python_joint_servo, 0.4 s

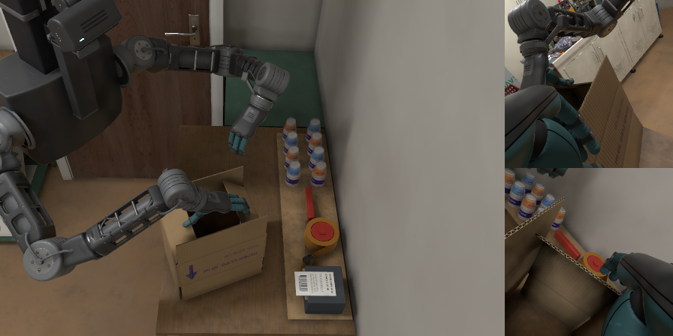R joints 59 17 -52 97 60 -81 2, 529 46 258, -1 -1 -100, 49 87 -1, 96, tips 15 -37 106, 21 129 107, 4 130 108, -13 131 104. L joints 43 59 -22 110 109 -91 -37, 440 251 322, -9 -11 -99, -14 99 -10, 11, tips 15 -34 124, 21 -60 126, 4 -60 125, -12 -60 122. Torso joints 427. Base. Camera 1058 -551 1398, -37 54 -76, 79 61 5
right.servo_j([1.033, 0.301, -0.910, 1.696, 1.041, -1.417, 0.031])
right.gripper.move(0.096)
right.move_thumb(0.015, -0.037, 0.106)
right.move_index(0.021, 0.129, 0.107)
right.move_middle(0.004, 0.130, 0.108)
right.move_ring(-0.013, 0.131, 0.104)
left.servo_j([0.742, 1.032, -0.392, 1.914, 1.907, -1.597, -0.654])
left.gripper.move(0.011)
left.move_thumb(0.015, -0.034, 0.124)
left.move_index(0.021, -0.060, 0.126)
left.move_middle(0.004, -0.060, 0.125)
left.move_ring(-0.012, -0.060, 0.122)
torso.move(0.427)
base.move(0.000, 0.000, 0.000)

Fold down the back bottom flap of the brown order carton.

right.servo_j([0.933, 0.323, -0.955, 1.683, 0.976, -1.309, -0.009])
right.move_thumb(0.015, -0.036, 0.106)
right.move_middle(0.004, 0.131, 0.108)
right.move_ring(-0.013, 0.131, 0.105)
left.servo_j([0.957, 0.961, -0.606, 2.164, 1.638, -1.682, 0.060])
left.move_thumb(0.015, -0.034, 0.125)
left.move_index(0.021, -0.059, 0.125)
left.move_middle(0.004, -0.060, 0.126)
left.move_ring(-0.012, -0.061, 0.122)
